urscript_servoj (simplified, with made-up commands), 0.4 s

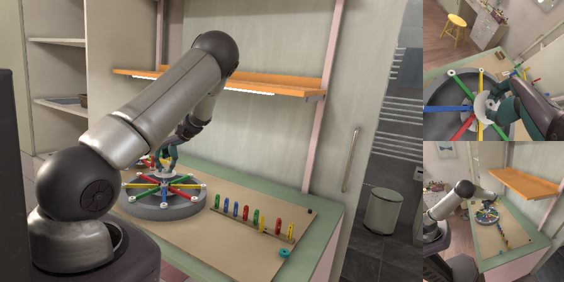R joints 12 54 40 80 7 52 -91, 552 220 126, 0 0 -100, -18 98 0, 18, tips 15 28 124, 24 61 126, 6 61 125, -10 43 56, -22 42 51. Torso joints 725. Base. Camera -179 -339 483, 86 45 -26, 48 -87 8
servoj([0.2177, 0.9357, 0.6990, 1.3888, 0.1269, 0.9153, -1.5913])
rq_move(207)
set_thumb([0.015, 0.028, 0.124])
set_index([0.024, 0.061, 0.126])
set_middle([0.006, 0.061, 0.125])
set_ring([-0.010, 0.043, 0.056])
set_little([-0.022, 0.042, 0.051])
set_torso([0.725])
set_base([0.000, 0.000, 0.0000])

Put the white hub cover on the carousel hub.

servoj([0.2067, 0.9541, 0.6795, 1.3908, 0.1373, 0.8952, -1.6121])
rq_move(247)
set_thumb([0.016, 0.039, 0.121])
set_index([0.023, 0.055, 0.124])
set_middle([0.006, 0.057, 0.124])
set_ring([-0.011, 0.042, 0.056])
